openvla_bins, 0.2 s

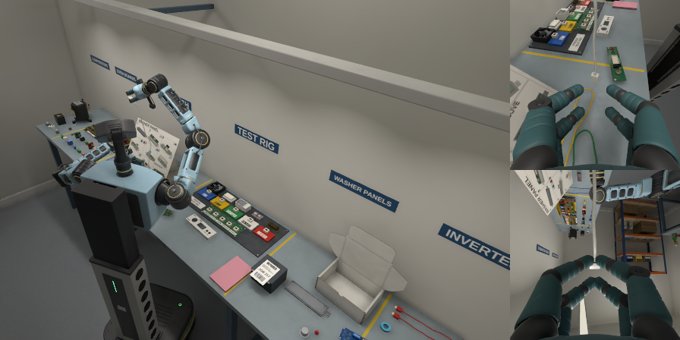R -596 -356 1555, -76 12 64, -53 46 -71, 1, tips 18 -9 129, 19 8 129, -19 4 130, -19 -5 130. L -665 15 1840, 66 75 4, -50 48 -72, 30, tips 19 23 131, 19 -23 131, -19 -23 131, -19 23 131. Base. Camera 1219, 5 -82 -57

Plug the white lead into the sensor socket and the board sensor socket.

128 123 124 128 128 128 0 128 128 128 128 128 128 128 128 128 128 128 128 130 128 127 128 129 130 70 128 128 128 128 128 128 128 128 128 128 128 128 128 128 128
